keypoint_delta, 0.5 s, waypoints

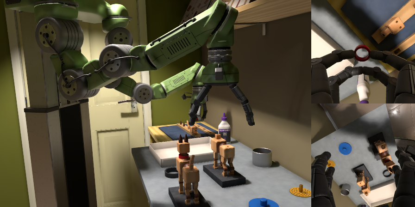R 162 164 731, 0 100 0, -97 0 22, 126, tips 18 -74 147, 18 74 147, -18 74 147, -18 -74 147. L 206 328 1440, 0 100 1, 50 -1 86, 25, tips 18 18 131, 18 -23 131, -18 -6 131, -18 6 131. Base. Camera 436, -1 16 99, 100 5 0

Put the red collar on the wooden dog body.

R500500500500500500500500500 L523469306493500485507499510t500492497i500513495m500511494r500489494 B500500500
